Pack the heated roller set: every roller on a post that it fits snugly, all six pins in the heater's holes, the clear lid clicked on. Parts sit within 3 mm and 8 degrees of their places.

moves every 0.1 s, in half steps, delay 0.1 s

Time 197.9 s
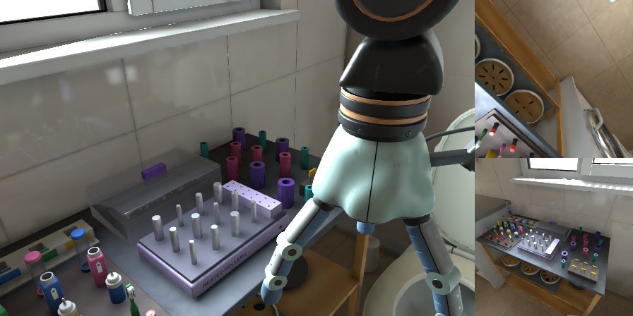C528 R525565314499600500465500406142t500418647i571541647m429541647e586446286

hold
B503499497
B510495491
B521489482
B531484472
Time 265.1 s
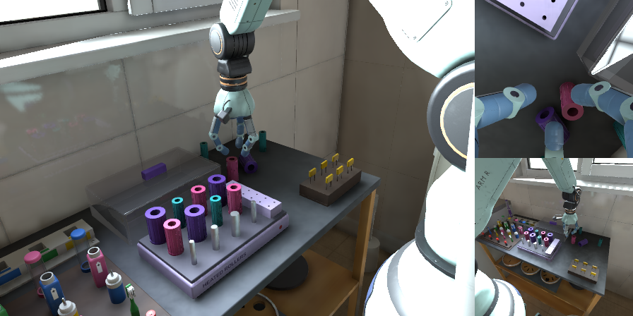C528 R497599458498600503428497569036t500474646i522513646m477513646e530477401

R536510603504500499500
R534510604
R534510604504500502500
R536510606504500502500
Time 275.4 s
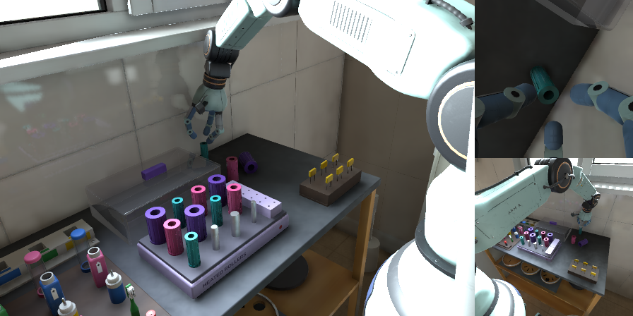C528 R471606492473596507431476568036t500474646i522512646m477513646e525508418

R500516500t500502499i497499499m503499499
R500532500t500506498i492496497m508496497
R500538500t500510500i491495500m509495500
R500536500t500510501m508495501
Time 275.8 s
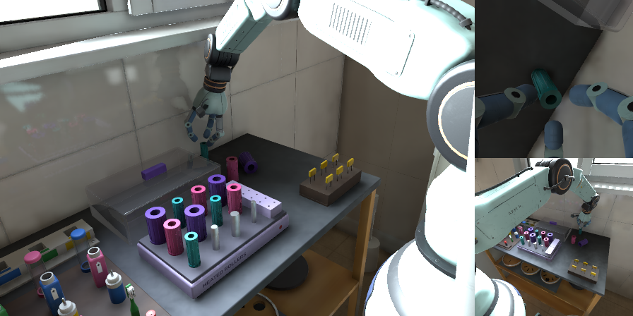C528 R471611492473596507431476568027t500477645i518510645m482511645e525512419

R500522500t500501500i498499500m502499500
Rt500505496i491494494m509495494
Rt500510493i483490488m516491488
Rt500511494m516491490
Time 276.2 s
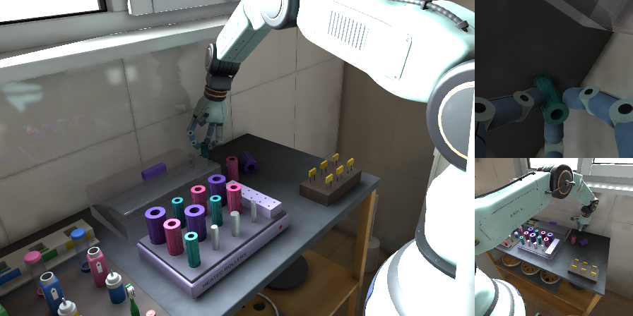C528 R471615492473596507431476568018t500482645i514508645m486508645e525513420

R500498500i485493491
R500482500m514492492
R500462497i485494492
R505436488500498500500
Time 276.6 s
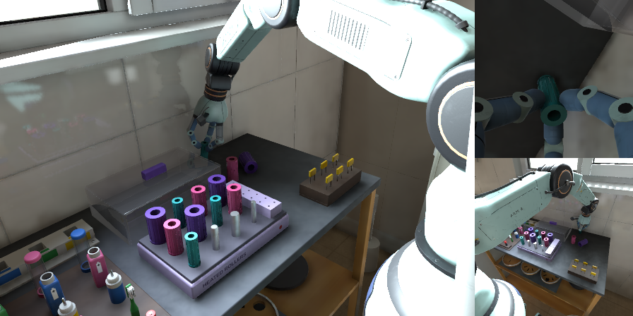C528 R471612492473596507431476568016t500483645i514507644m486508644e525510419

R511418473500496497500
R519422448500492497500
R525438427500486497500
R531456412499484496500
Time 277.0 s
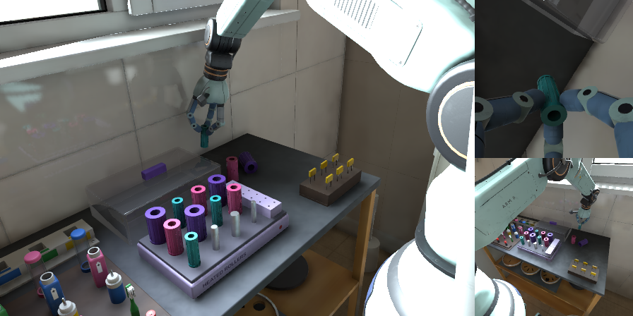C528 R475596483474596507428476565016t500483645i513507644m486508644e528490411

R534474404498484494500
R536482400499482496500
R536484400499482496500
R536484400498482494500
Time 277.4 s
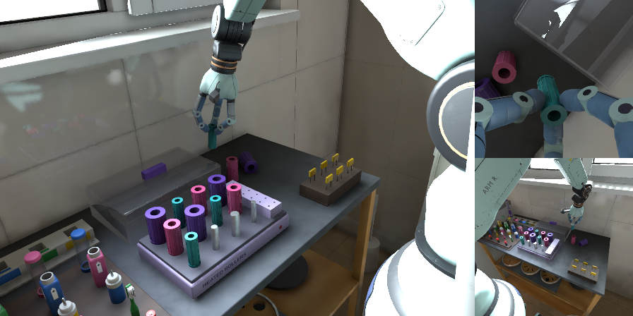C528 R482590462476597504419478555016t500483645i513507644m486508644e532473399

R535486401498482494500
R535486401499482496500
R536484400499482496500
R538484401499482496500
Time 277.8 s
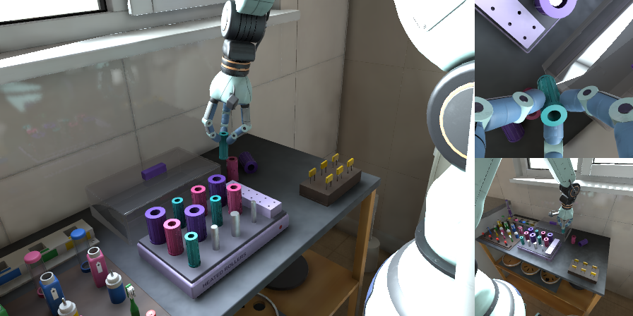C528 R490587441479598501412480544016t500483645i513507644m486508644e536462387

R536484400498482494500
R536484400498482494500
R534488404497482497500
R532502411497484497500
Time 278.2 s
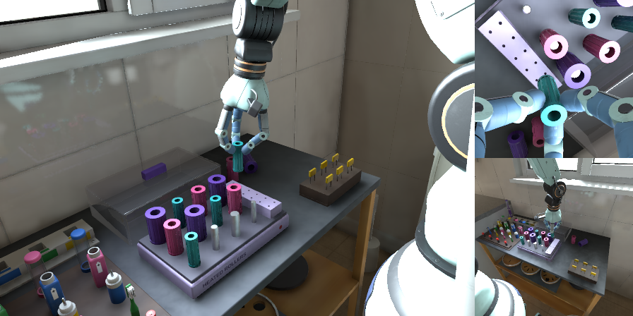C528 R499583419482598499407483531016t500483645i513507644m486508644e542453374

R528520425497486497500
R517530455
R506532482499496498500
R500522497
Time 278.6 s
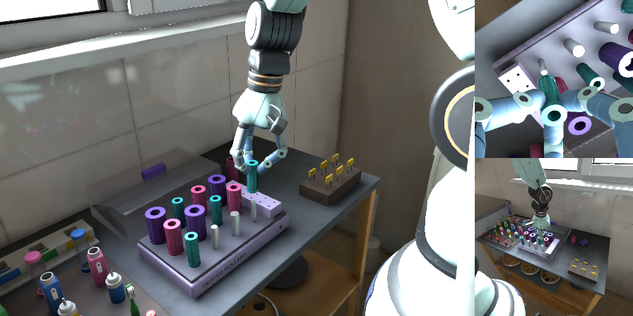C528 R504588405483599496404485524016t500483645i513507644m486508644e542452372

R500510500
hold
hold
hold
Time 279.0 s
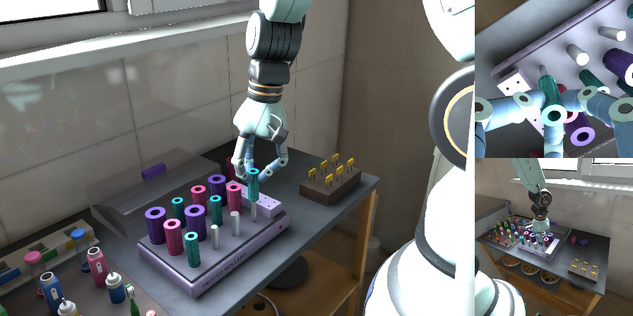C528 R504590405484599496404485523016t500483645i513507644m486508644e541453373

R498506501499500498500
R497514503499500496500
R497520503
R500524500
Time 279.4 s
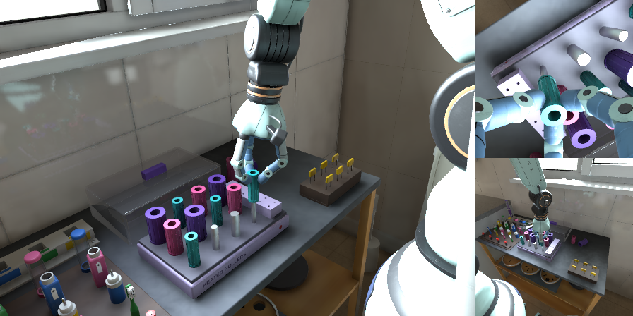C528 R503592406486599496404487523016t500483645i513507644m486508644e539455375

R502538499
R502550499t500508496i489496495m510493494
R500546500t500503499i496499499m504498499
R500536500t500499500i501500500m500501500
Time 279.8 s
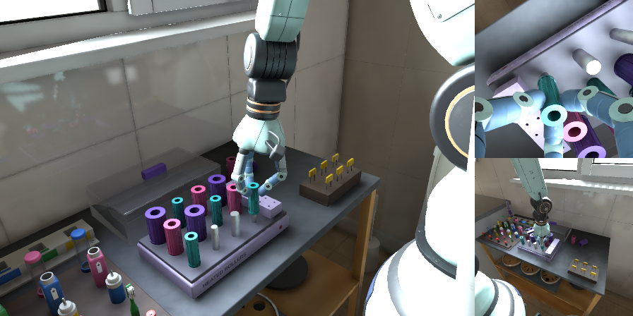C528 R504601406486599495404487524017t500483645i513507644m486507644e534460382

R500518500
hold
R500500500
hold
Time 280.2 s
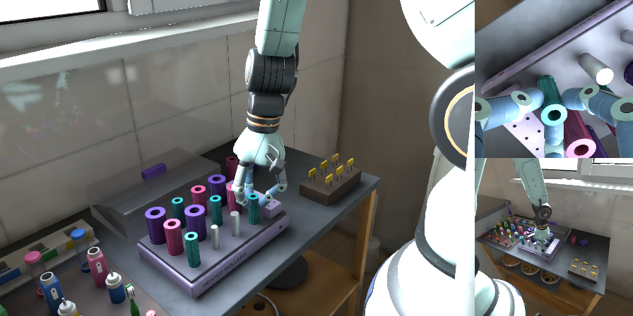C528 R504604406486599496404487524020t500481645i515508645m485509645e533461383

R500498500i498500499m501499499
R500484500t500501499
R500468503500502500500
R495454519499506498500t500502499i498499499m501499499
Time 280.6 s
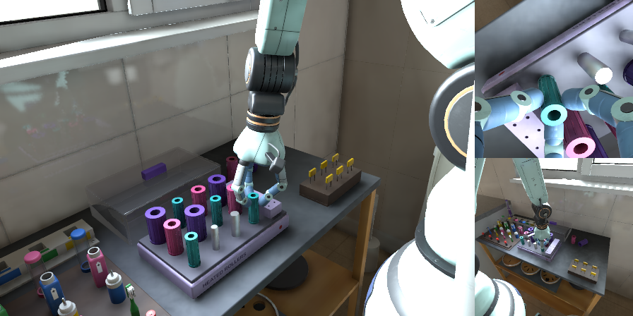C528 R503602406486599496404487524020t500481645i515508644m485509644e535459381

R490450542500510497500t500494500i505503500m495502500
R486474571501516494500t500490501i509506501m491505502
R482504591499522493500i510506502m490506503
R479518603499526493500t500494502
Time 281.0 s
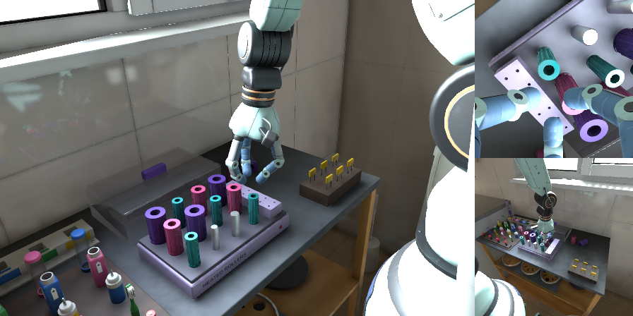C528 R501595417488599497406490533032t500474645i520511645m480511645e535460383

R479520603501526492500m496503501
R479520600501524492500
R480518598502524493500
R481518599502524493500
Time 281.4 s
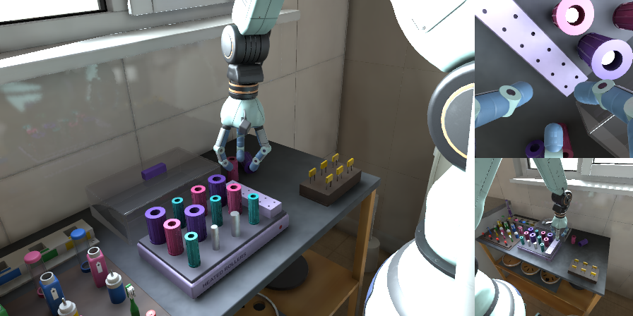C528 R497599439494600497414496550043t500470647i526514646m474515647e530471395

R481518599502524493500
R480520595503524495500
R483520587503522495500
R490526557505514496500
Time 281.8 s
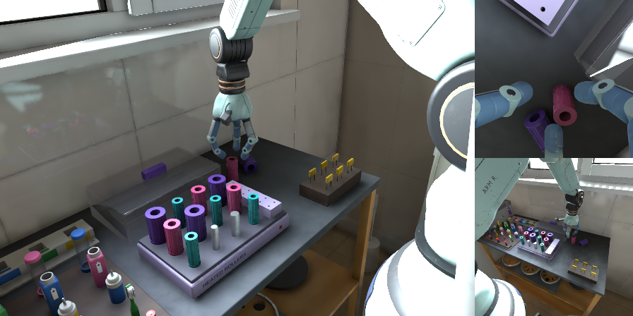C528 R493603460499600499424500565043t500470647i526514646m474515647e527484406

R493528526504508499500
R496518508
hold
hold
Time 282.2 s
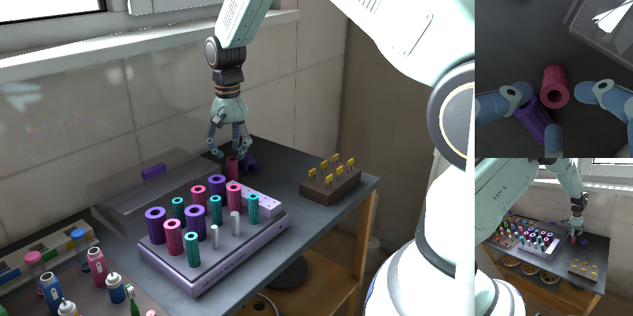C528 R491608466500600501428499569043t500470647i526514646m474515647e526489408

hold
R499512498t500503499i498499499m503498499
R499522498t500506498i493496498m508496497
R500526500t500511500i492495500m509495500
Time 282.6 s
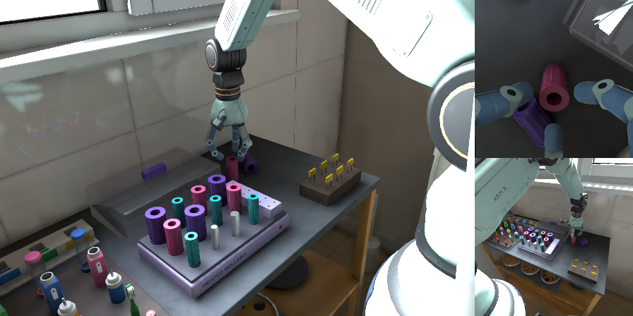C528 R491610466500600501428499569038t500473646i524513645m477513646e525490409

R502524499t500505501i496498501m504498501
R502516499t500504499i495497499m506497499
Rt500510495i486493493m514492493
Rt500514493i481490490m519489489
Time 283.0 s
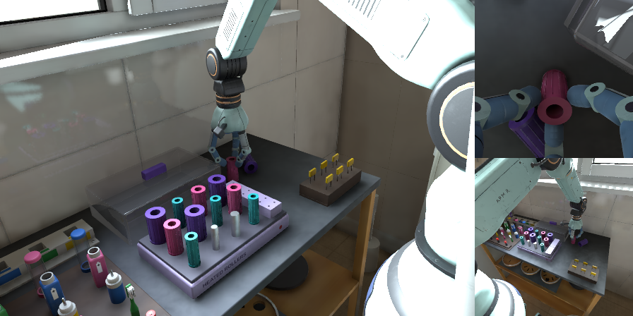C528 R492614466500600501428499569025t500479645i518510645m483510645e525492410

Ri483491491m517490490
R500496500
R500482500m516491491
R500462500
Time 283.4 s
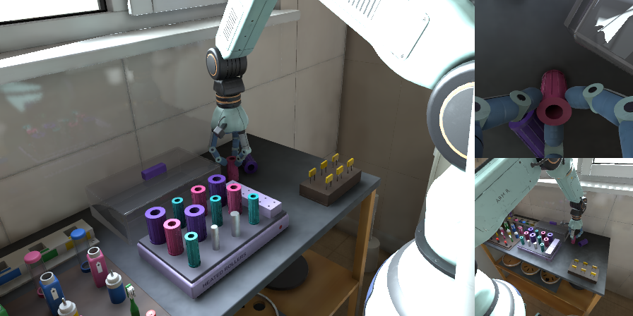C528 R492612466500600501428499569024t500480645i518510645m483510645e525491409

R499434493
R499414483
R498406463
R495414441
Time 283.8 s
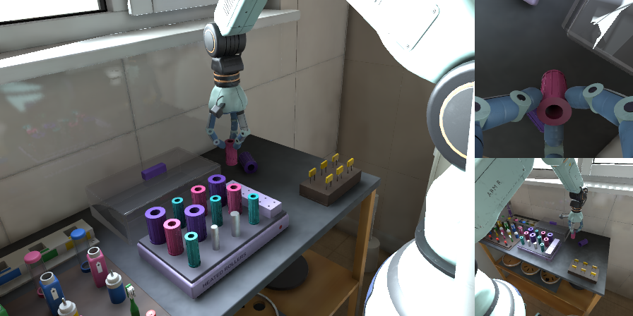C528 R491595462499600501428499569024t500480645i518510645m483510645e528479402

R492436421
R490456407
R492478400
R493492394497500500500
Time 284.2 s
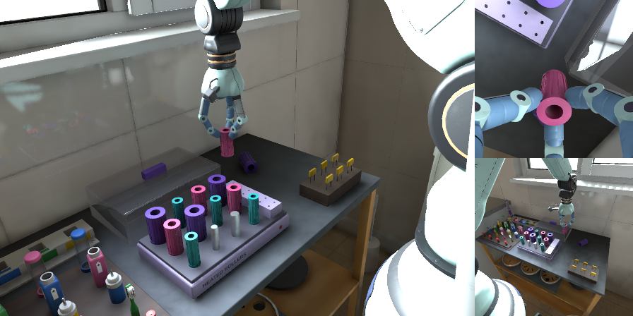C528 R490585442499600502428498569024t500480645i518510645m483510645e530466388

R490500394
R489500392
R491502393
R493502394
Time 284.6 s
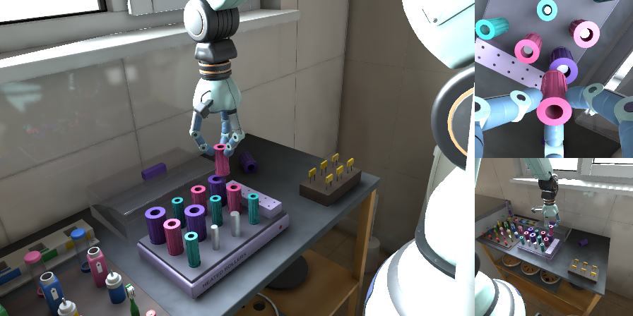C528 R488585419499600501428499569024t500480645i518510645m483510645e532458377

R490502394
R490500394
R491502398
R492504405
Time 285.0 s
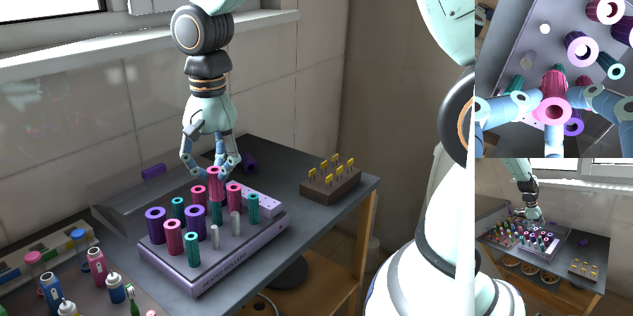C528 R486585395499600501428499569024t500480645i518510645m483510645e533454367

R496514436
R499524470
R500520490
hold
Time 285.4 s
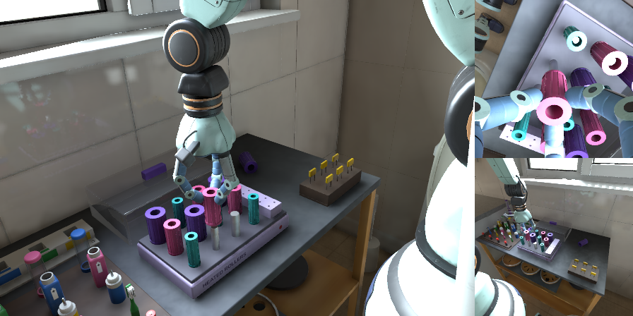C528 R485589386499600500428499569024t500480645i518510645m483510645e530454365

hold
R500500500
hold
hold
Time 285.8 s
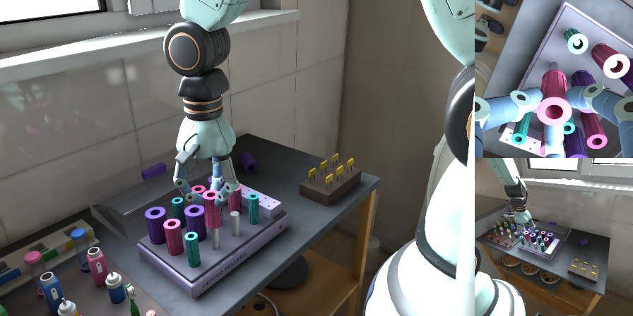C528 R485589386499600500428499569024t500480645i518510645m483510645e530454365

R500506500
R500514500
R501520502
R501526502
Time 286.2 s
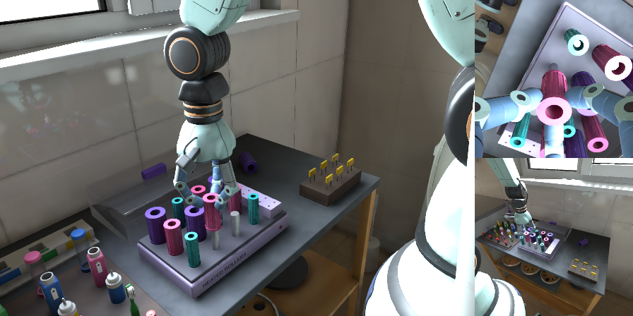C528 R485592386499600500428499569024t500480645i518510645m483510645e528456366

R500538500m515490491
R500550500t500509496i487493494m512492494
R498546501t500503499i496498498m504497498
R500532500t500499500i501501500m499501500
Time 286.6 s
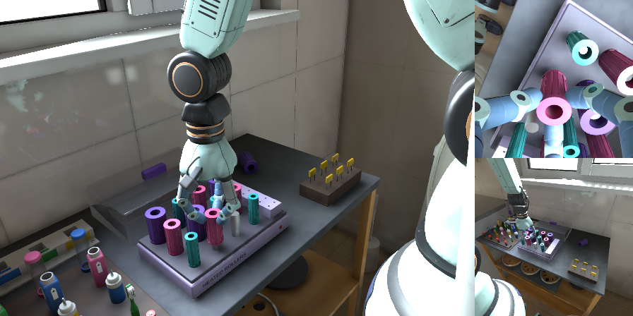C528 R485601386499600500428500569024t500480645i518510645m483510645e522461370

R500516500t500498500i502501500m498501500
Rm499501500
R500500500
hold
R500498500
R500490500
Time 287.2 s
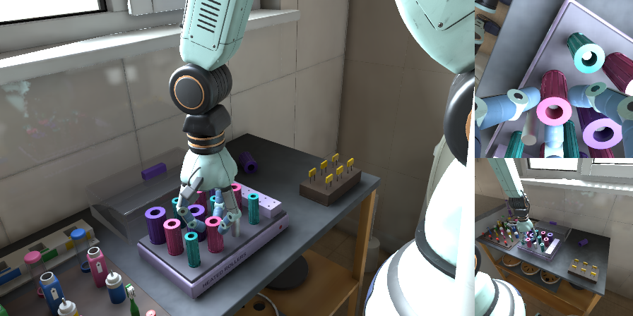C528 R485603386499600500428499569029t500478645i520511645m481511645e520462370

R500480500
R500468500
R500460500t500499500m499501500
R502464499t500498501i501501501m498501501
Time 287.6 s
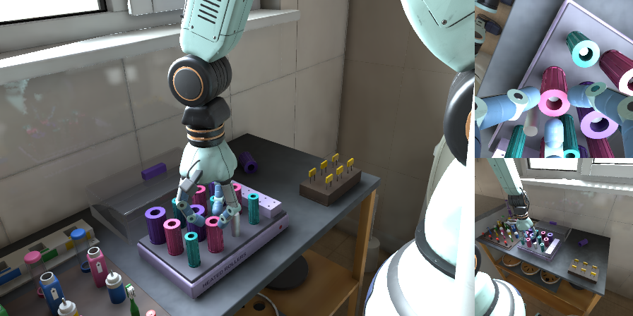C528 R485598386499600500428499569029t500478645i520511645m481511645e525458368

R500476500t500497501i502502501m497502501
R498488501
R500496500
hold
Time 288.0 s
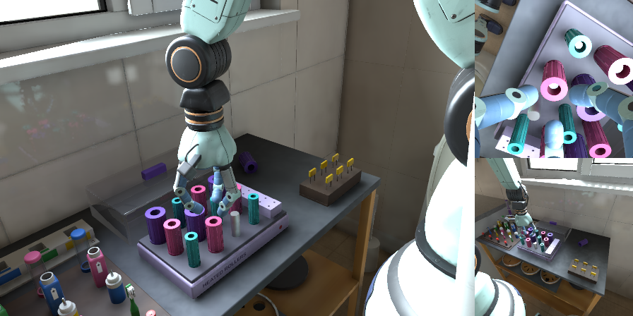C528 R485593386499600500428499569034t500475646i521512646m479513646e528456367

hold
R499486506500498500500t500493500i506504500m494503500
R503474516t500487500i511507500m489506500
R507480546500494500500
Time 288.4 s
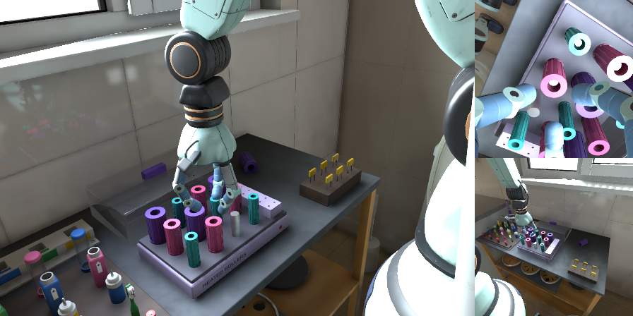C528 R485590388499600500427499568045t500469646i526515646m474515646e530455366

R513498578500488500500
R515510597500486500500
R516514601502484499500
R517516602502484499500
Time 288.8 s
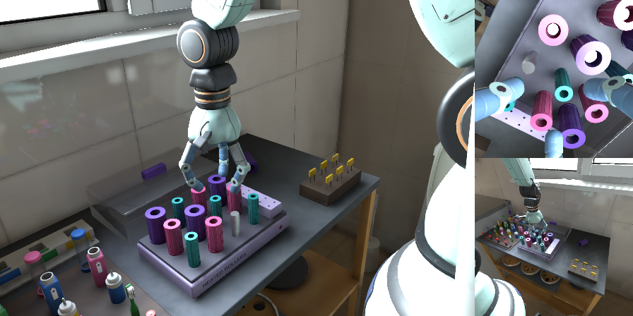C528 R488591407499600500421499561060t500462646i532519646m468519646e530458375

R517516602502486499500
R517516602500486500500
R516516601500484500500
R515516602503484500500
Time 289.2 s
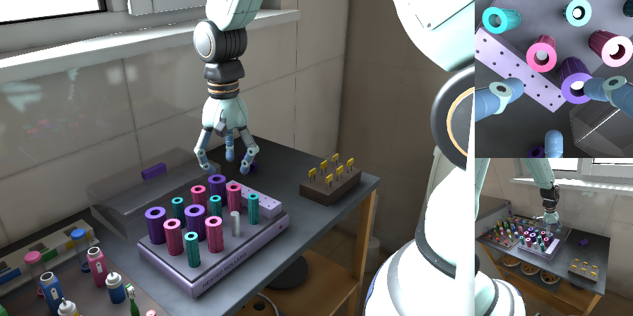C528 R492595430500600499414500551060t500462646i533519646m467519646e529466387

R516516601503486500500
R517516602503486500500
R516516604503486500500
R516516601502484499500
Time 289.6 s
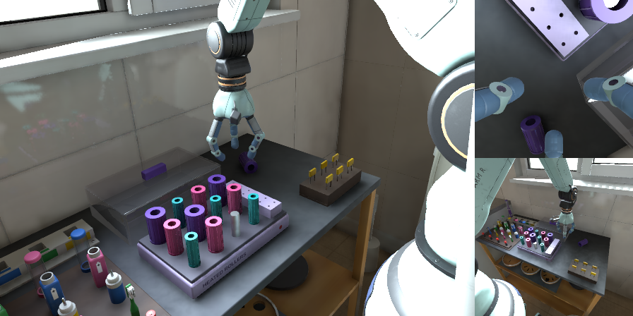C528 R496598452499600500409499541060t500462646i533519646m467519646e529475399

R518516600502484499500
R516516601503486500500
R515518599503486500500
R515530587501488502500
